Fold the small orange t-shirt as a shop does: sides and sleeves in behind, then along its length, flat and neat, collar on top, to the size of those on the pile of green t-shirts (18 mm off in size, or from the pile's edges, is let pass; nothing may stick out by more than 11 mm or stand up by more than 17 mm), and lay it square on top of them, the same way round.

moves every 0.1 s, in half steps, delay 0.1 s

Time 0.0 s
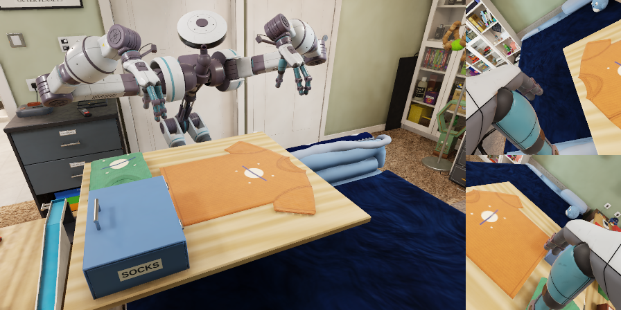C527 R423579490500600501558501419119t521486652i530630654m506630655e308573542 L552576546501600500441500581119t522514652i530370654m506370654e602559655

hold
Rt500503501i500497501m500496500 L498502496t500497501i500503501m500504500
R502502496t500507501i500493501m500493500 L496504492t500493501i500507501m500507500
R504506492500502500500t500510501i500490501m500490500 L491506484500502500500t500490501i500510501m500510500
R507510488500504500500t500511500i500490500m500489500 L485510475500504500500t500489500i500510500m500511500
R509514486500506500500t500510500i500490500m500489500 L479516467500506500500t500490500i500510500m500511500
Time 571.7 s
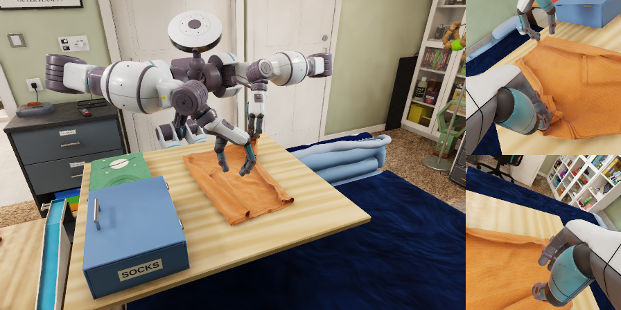C527 R492612445500600499598500480034t521531653i530586654m506585654e360546482 L511615516489599504488495599000t519448654i529439654m506436655e600569617

R473498569500508498500
R475500567500508498500
R477504567500508498500
R479506565502508498500
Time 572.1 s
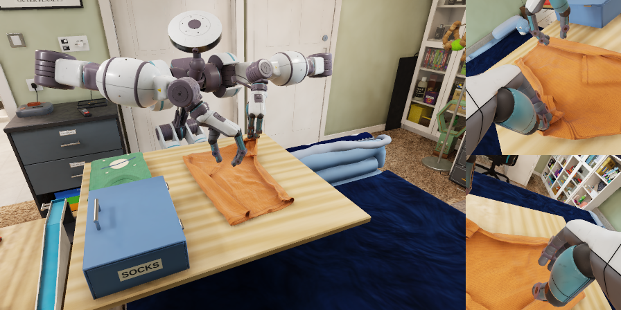C527 R487612460501600499596498474034t521531653i530586654m506585654e350543486 L511615516489599504488495599000t519448654i529439654m506436655e600569617

R481506567502508498500
R481506567500508498500e471498515
R481510569500506498500e473502513
R483512567500506498500e477502511
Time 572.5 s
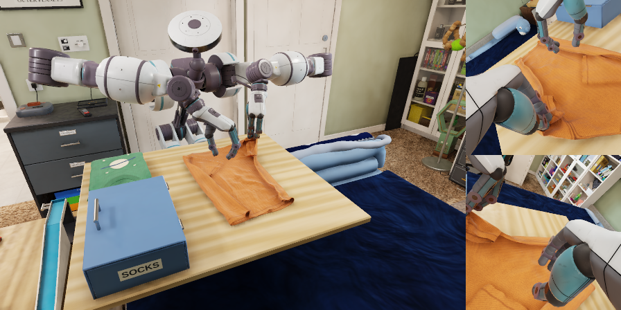C527 R482613474503600498595497468034t521531653i530586654m506585654e343542490 L511615516489599504488495599000t519448654i529439654m506436655e600569617

R485514565500508498500e484502509
R487514561500508498500e488500507
R490514552e490504504
R490512544500504500500
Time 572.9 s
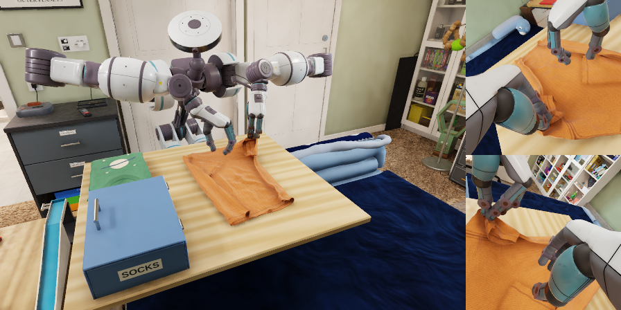C527 R479616487505600498593495463034t521531653i530586654m506585654e339542492 L511615516489599504488495599000t519448654i529439654m506436655e600569617

R493512532
R497506520
hold
hold
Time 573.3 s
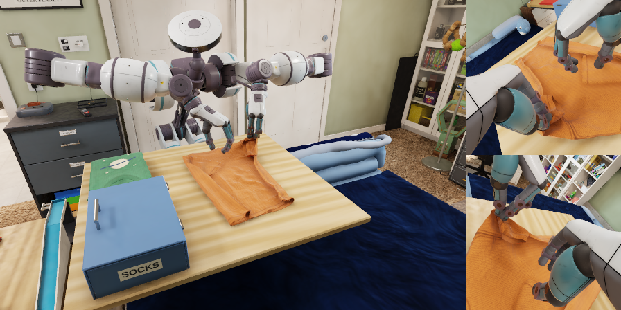C527 R478618493505600497592495461034t521531653i530586654m506585654e338543493 L511615516489599504488495599000t519448654i529439654m506436655e600569617

R500500500
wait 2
R500504496500500498500
R502508490
R503514486500498498500
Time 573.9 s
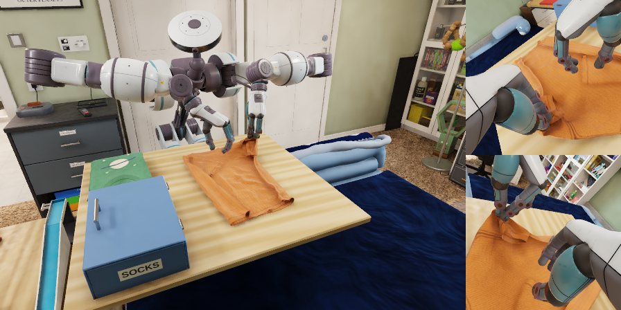C527 R478618493505600498592494461034t521531653i530586654m506585654e338543493 L511615516489599504488495599000t519448654i529439654m506436655e600568617

R503518484
R501522484498498496500
R501522488498498496500
R500524494
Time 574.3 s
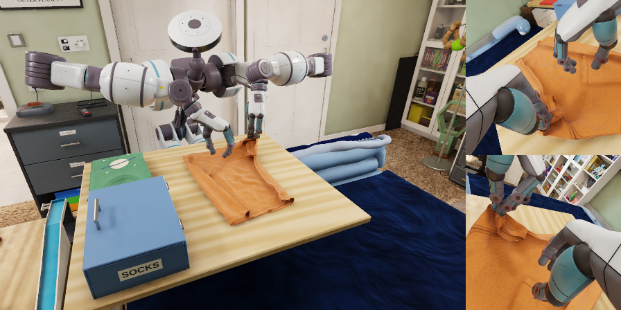C527 R479621490507600497592493463034t521531653i530586654m506585654e338545492 L511615516489599504488495599000t519448654i529439654m506436655e600568617

R500526498500498498500
R502528498
R500528498
R500524500
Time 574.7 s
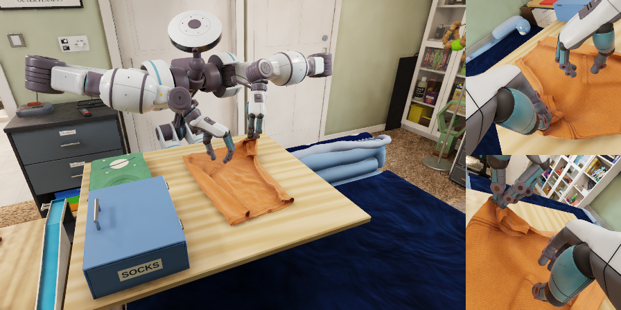C527 R479627489508600497593491464034t521531653i530586654m506585654e338548491 L511615516489599504488495599000t519448654i529439654m506436655e600568617

R500518502
hold
R500502500
hold
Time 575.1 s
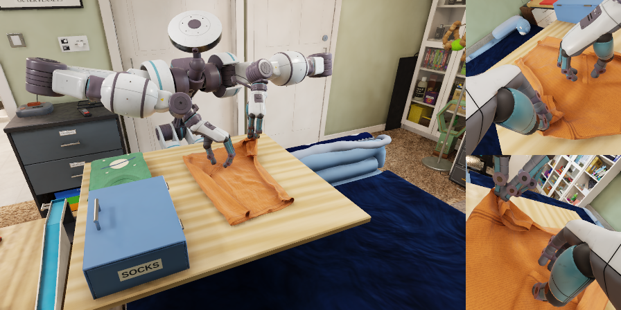C527 R479631489508600497593491464034t521531653i530586654m506585654e338549490 L511615516489599504488495599000t519448654i529439654m506436655e600568617

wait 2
R500502500
hold
R500504500
hold
R500504500
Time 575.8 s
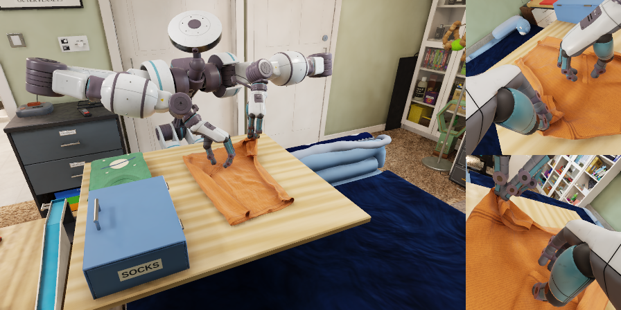C527 R479631489508600497593491464034t521531653i530586654m506585654e338549490 L511615516489599504488495599000t519448654i529439654m506436655e600568617

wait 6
Rt500504500i500498500m500497500
R498502500t500505500i500496500m500495500
R496502502t500505500
R494502502t500504500i500496500m500495500
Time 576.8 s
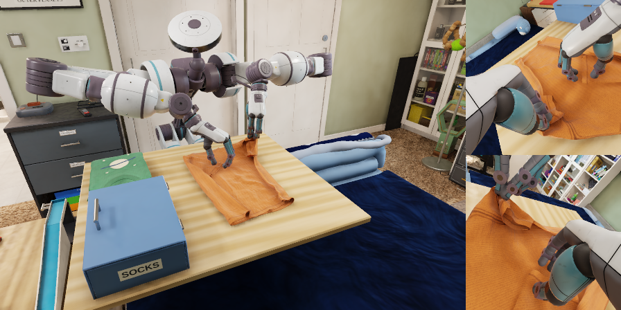C527 R479631489508600497593491464030t521533653i530584654m506583654e338549490 L511615516489599504488495599000t519448654i529439654m506436655e600569617

R494502502t500504500i500496500m500495500
R494502502t500504500i500496500m500495500
R494502502t500504500i500496500m500495500
R494502502t500504500i500496500m500495500
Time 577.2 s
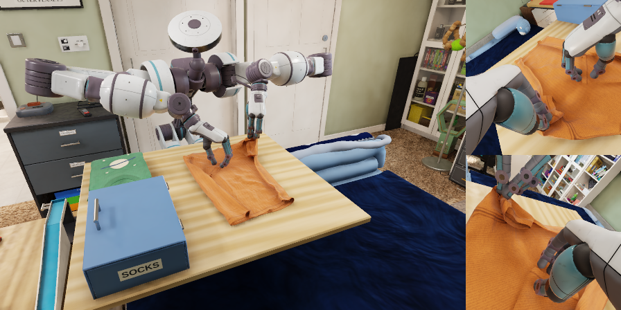C527 R477631489508600497593491464019t521539653i530579654m506577654e337550490 L511615516489599504488495599000t519448654i529439654m506436655e600569617

R496504502t500503500i500496500m500495500
R496504502t500503500i500496500m500495500
R494502502t500503500i500496500m500495500
R494502502t500503500i500495500m500495500
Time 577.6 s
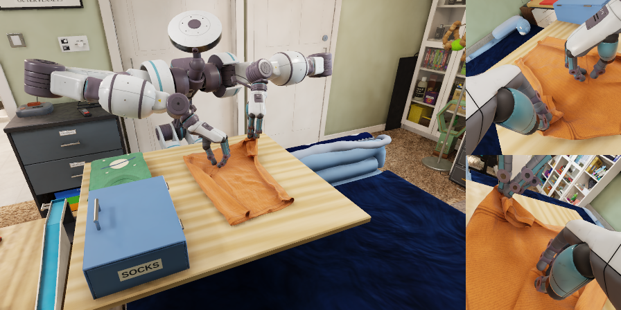C527 R476632490508600497593491464009t521543653i530574654m506570655e336551491 L511615516489599504488495599000t519448654i529439654m506436655e600568617

R494502502t500503500i500495500m500495500
R496502502t500503501i500495500m500495500
R498504502t500503501i500495500m500495500
Rt500503501i500494500
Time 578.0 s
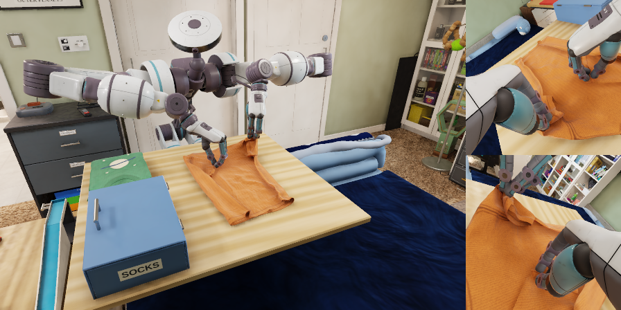C527 R475632490508600497593491464000t522548653i530568655m506564655e334551492 L511615516489599504488495599000t519448654i529439654m506436655e600569617

R498502500t500505499i500493499
Rt500506500
Rt501513496i499490496m500494497
Rt502523491i498483493m501490495
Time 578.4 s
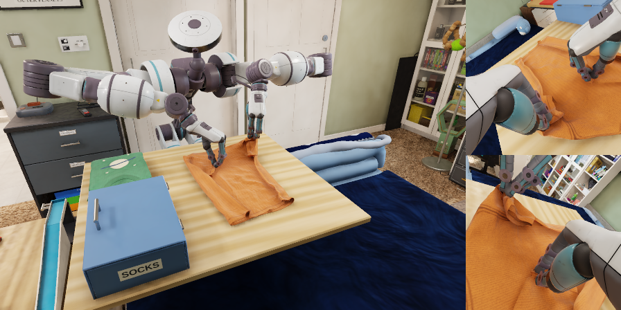C527 R475632490508600497593491464000t521549654i531566656m506563656e334551492 L511615516489599504488495599000t519448654i529439654m506436655e600569617

Rt504532486i498477490m501488493
hold
Rt504531487
Rm502490495
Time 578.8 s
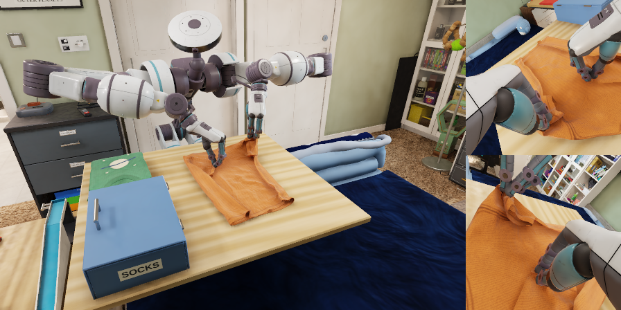C527 R475632490508600497593491464000t521551654i531566656m504561655e334551492 L511615516489599504488495599000t519448654i529439654m506436655e600569617

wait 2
R502494500500498500500
R502486500500498502500
R504476502500496502500
R506472504502494504500
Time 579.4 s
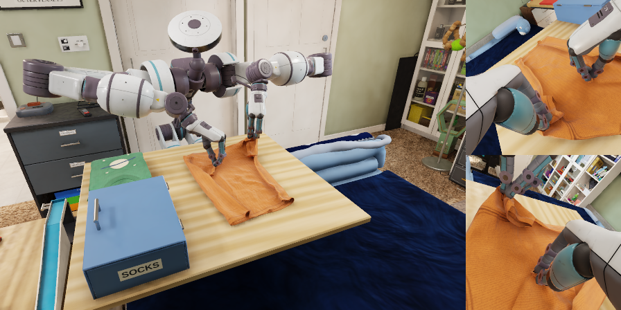C527 R475630490508600497593492465000t522551654i531566656m505561654e334550492 L511615516489599504488495599000t519448654i529439654m506436655e600569617

R508476506502492504500
R510484506500492504500
R510494508500490504500
R512498511502488504500
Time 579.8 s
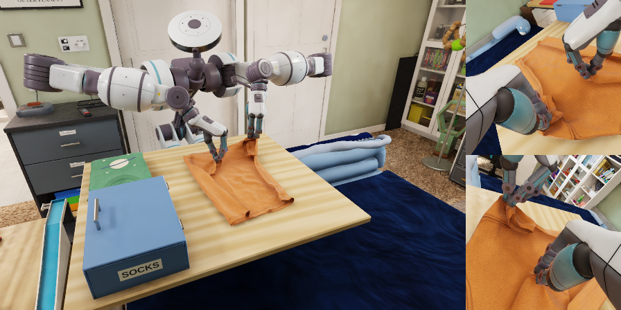C527 R476626492505600498595494470000t522551654i531566656m505561654e336546492 L511615516489599504488495599000t519448654i529439654m506436655e600568617

R515500515502486504500
R519502519502486504500
R519504519502488504500
R519504519502488504500
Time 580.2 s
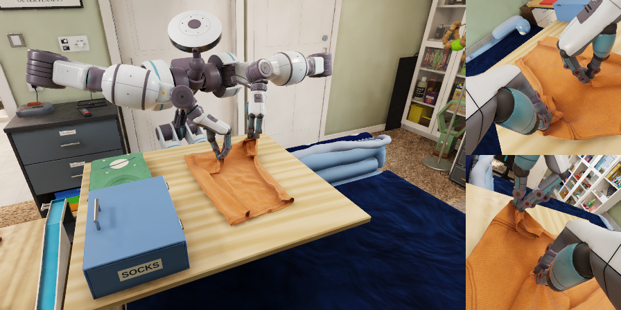C527 R479626495502600499598498479000t521551654i531566656m505561655e341543491 L511615516489599504488495599000t519448654i529439654m506436655e600568617

R517502517500490502500
R513502513500494502500
hold
R502500502
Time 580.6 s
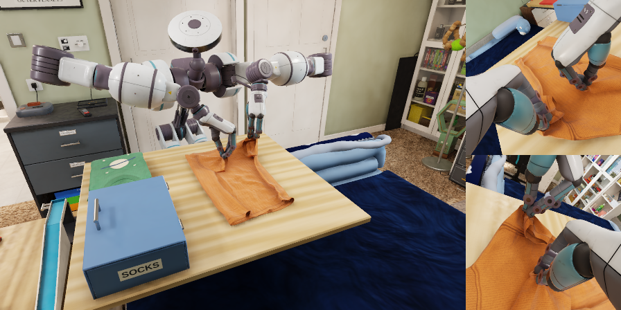C527 R483626498500600500599500486000t521551654i531566656m505561655e347540489 L511615516489599504488495599000t519448654i529439654m506436655e600568617

hold
hold
R502502502500498500500
R506504504
R508508504500496502500e514504493
